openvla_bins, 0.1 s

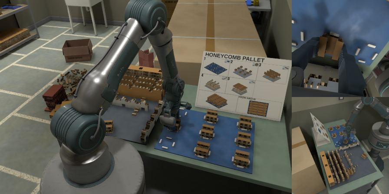R 133 148 1219, 5 81 59, -36 56 -74, 54. Base. Camera 872, -5 -81 -58

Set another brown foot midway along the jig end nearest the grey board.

128 128 128 128 128 128 181 128 128 128
